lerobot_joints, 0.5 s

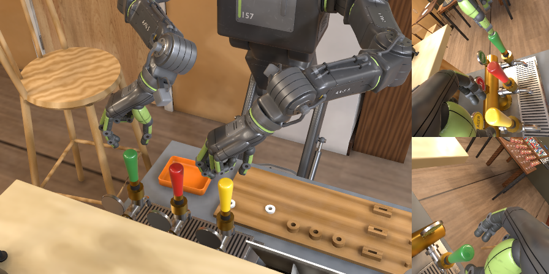R joints 101 4 -97 52 67 -105 108, 626 -105 296, 0 0 -100, 42 -91 0, 44, tips 15 17 124, 23 76 125, 6 76 125, -10 40 66, -21 39 60. L joints 92 26 -78 57 106 -71 -36, 625 113 293, -1 -1 -100, -43 90 0, 44, tips 15 -17 124, 23 -76 125, 6 -76 125, -10 -40 66, -21 -39 60. Torso joints 425. Base. Camera 1284 384 985, -69 -33 -65, -42 91 -2
{"right_j1.pos": 100.9, "right_j2.pos": 3.9, "right_j3.pos": -97.2, "right_j4.pos": 52.2, "right_j5.pos": 67.3, "right_j6.pos": -104.8, "right_j7.pos": 108.0, "right_grip.pos": 46, "right_thumb_x.pos": 15.0, "right_thumb_y.pos": 17.4, "right_thumb_z.pos": 124.1, "right_index_x.pos": 23.5, "right_index_y.pos": 76.2, "right_index_z.pos": 125.1, "right_middle_x.pos": 6.0, "right_middle_y.pos": 76.2, "right_middle_z.pos": 124.9, "right_ring_x.pos": -9.9, "right_ring_y.pos": 40.3, "right_ring_z.pos": 66.1, "right_little_x.pos": -20.8, "right_little_y.pos": 39.2, "right_little_z.pos": 59.7, "left_j1.pos": 91.6, "left_j2.pos": 26.4, "left_j3.pos": -78.1, "left_j4.pos": 57.0, "left_j5.pos": 105.9, "left_j6.pos": -70.8, "left_j7.pos": -35.9, "left_grip.pos": 46, "left_thumb_x.pos": 15.1, "left_thumb_y.pos": -17.4, "left_thumb_z.pos": 124.1, "left_index_x.pos": 23.5, "left_index_y.pos": -76.2, "left_index_z.pos": 125.1, "left_middle_x.pos": 6.1, "left_middle_y.pos": -76.4, "left_middle_z.pos": 124.9, "left_ring_x.pos": -9.7, "left_ring_y.pos": -40.1, "left_ring_z.pos": 66.3, "left_little_x.pos": -20.8, "left_little_y.pos": -38.7, "left_little_z.pos": 59.6, "t1.pos": 424.5, "forward.pos": 0.0, "left.pos": 0.0, "turn_left.pos": 0.0}

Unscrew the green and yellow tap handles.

{"right_j1.pos": 98.5, "right_j2.pos": 4.1, "right_j3.pos": -97.6, "right_j4.pos": 52.5, "right_j5.pos": 66.0, "right_j6.pos": -103.2, "right_j7.pos": 109.1, "right_grip.pos": 46, "right_thumb_x.pos": 15.4, "right_thumb_y.pos": 17.6, "right_thumb_z.pos": 124.1, "right_index_x.pos": 23.3, "right_index_y.pos": 76.7, "right_index_z.pos": 125.1, "right_middle_x.pos": 6.0, "right_middle_y.pos": 76.4, "right_middle_z.pos": 125.0, "right_ring_x.pos": -9.9, "right_ring_y.pos": 40.3, "right_ring_z.pos": 66.2, "right_little_x.pos": -20.4, "right_little_y.pos": 39.2, "right_little_z.pos": 59.7, "left_j1.pos": 89.0, "left_j2.pos": 26.2, "left_j3.pos": -78.0, "left_j4.pos": 57.0, "left_j5.pos": 104.9, "left_j6.pos": -68.9, "left_j7.pos": -36.8, "left_grip.pos": 46, "left_thumb_x.pos": 15.5, "left_thumb_y.pos": -17.6, "left_thumb_z.pos": 124.1, "left_index_x.pos": 23.3, "left_index_y.pos": -76.7, "left_index_z.pos": 125.1, "left_middle_x.pos": 6.0, "left_middle_y.pos": -76.5, "left_middle_z.pos": 124.9, "left_ring_x.pos": -9.8, "left_ring_y.pos": -40.2, "left_ring_z.pos": 66.4, "left_little_x.pos": -20.4, "left_little_y.pos": -38.8, "left_little_z.pos": 59.6, "t1.pos": 424.5, "forward.pos": 0.0, "left.pos": 0.0, "turn_left.pos": 0.0}
